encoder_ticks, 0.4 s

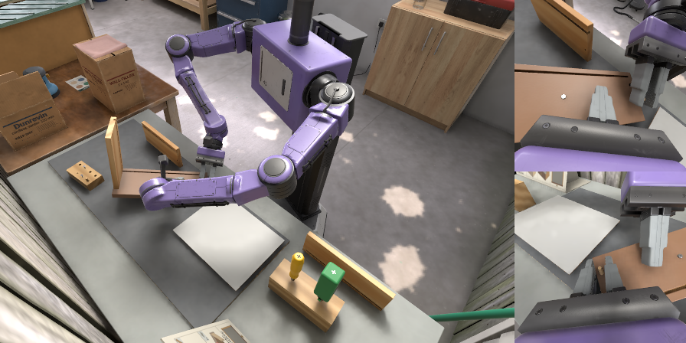R joints 84 22 62 114 -11 45 68, 446 107 811, 52 68 -52, 84 -51 18, 20. L joints 74 28 90 60 102 99 -133, 521 68 823, -45 -63 -63, -81 58 -1, 0. Torso joints 698. Base. Camera 644 773 1624, -35 -58 -74, -88 48 4
3007,2304,2748,3339,1925,2565,2825,20,2886,2363,3074,2735,3204,3178,540,0,698,0,0,2048

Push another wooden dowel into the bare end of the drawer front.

3026,2307,2750,3355,1945,2570,2819,14,2884,2358,3069,2726,3200,3178,539,0,698,0,0,2048
